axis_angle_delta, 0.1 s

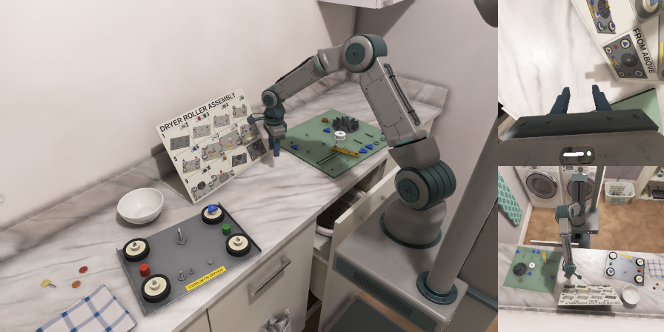R 610 -22 89, -1 -1 -100, 89 -45 0, 43. Base. Camera -138 803 821, 60 -55 -59, -70 -72 -4

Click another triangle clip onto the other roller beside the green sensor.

position: 0.8 -5.6 0.0; rotation: -0.11 0.04 -0.99 2.8
base: 0.0 0.0 0.0
